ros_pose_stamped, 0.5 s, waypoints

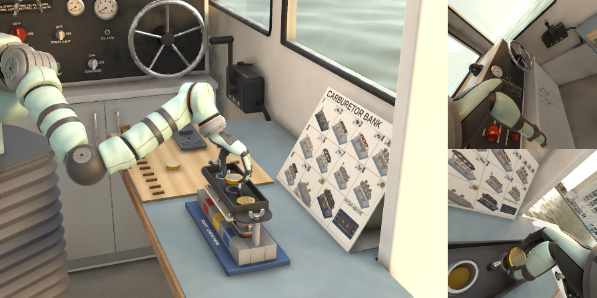R 235 -694 155, 0 0 -100, 14 -99 0, 35, tips 13 13 105, 18 61 105, 3 61 105. L 440 369 383, 0 0 -100, -100 0 0, 81, tips 13 10 103, 18 -89 104, 3 -89 105. Base. Camera -817 -1516 786, 72 58 -39, 63 -78 0
right_pose: {position: {x: 0.2351, y: -0.6937, z: 0.1553}, orientation: {x: -0.998, y: -0.070, z: 0.000, w: 0.002}}
right_gripper: {position: 0.0353}
right_thumb: {thumb_x: 0.0129, thumb_y: 0.0134, thumb_z: 0.1046}
right_index: {index_x: 0.0179, index_y: 0.0613, index_z: 0.1054}
right_middle: {middle_x: 0.0029, middle_y: 0.0614, middle_z: 0.1054}
left_pose: {position: {x: 0.4402, y: 0.3689, z: 0.3827}, orientation: {x: -0.707, y: 0.707, z: 0.000, w: 0.002}}
left_gripper: {position: 0.0806}
left_thumb: {thumb_x: 0.0127, thumb_y: 0.0103, thumb_z: 0.1033}
left_index: {index_x: 0.0178, index_y: -0.0890, index_z: 0.1043}
left_middle: {middle_x: 0.0035, middle_y: -0.0895, middle_z: 0.1053}
base: {forward: 0.0000, left: 0.0000, turn_left: 0.000}

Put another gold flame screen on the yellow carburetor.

right_pose: {position: {x: 0.2358, y: -0.6932, z: 0.1366}, orientation: {x: -0.998, y: -0.070, z: -0.003, w: 0.007}}
right_gripper: {position: 0.0207}
right_thumb: {thumb_x: 0.0130, thumb_y: 0.0228, thumb_z: 0.1033}
right_index: {index_x: 0.0176, index_y: 0.0547, index_z: 0.1043}
right_middle: {middle_x: 0.0031, middle_y: 0.0577, middle_z: 0.1044}
left_pose: {position: {x: 0.4403, y: 0.3688, z: 0.3828}, orientation: {x: -0.707, y: 0.707, z: 0.000, w: 0.002}}
